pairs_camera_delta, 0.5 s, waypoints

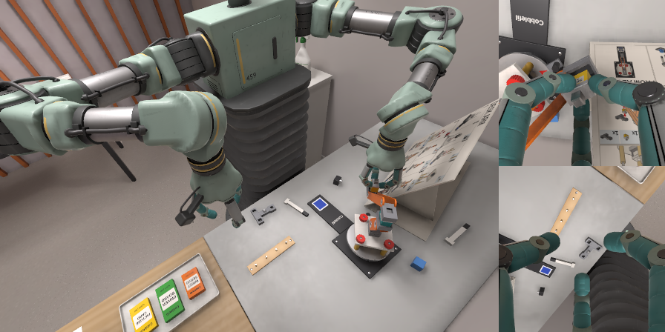R -46 98 485, 14 68 72, -56 -54 63, 50, tips 0 -33 146, 29 16 146, -29 17 146. L 373 46 665, 16 68 72, 26 -73 64, 17, tips 0 16 145, 14 -8 146, -15 -9 146. Base. Camera 725, -14 -68 -72

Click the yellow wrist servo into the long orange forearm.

R: position x=+0 y=+0 z=+0 grip=+1 thumb thumb_x=+0 thumb_y=+0 thumb_z=+0 index index_x=+0 index_y=+0 index_z=+0 middle middle_x=+1 middle_y=-1 middle_z=+0 | L: position x=+2 y=+3 z=+7 rotation rx=-0.8 ry=+0.0 rz=+1.1 grip=-15 thumb thumb_x=+0 thumb_y=-10 thumb_z=-5 index index_x=-16 index_y=+7 index_z=-8 middle middle_x=+16 middle_y=+7 middle_z=-8 | base forward=+0 left=+0 turn_left=+0.0
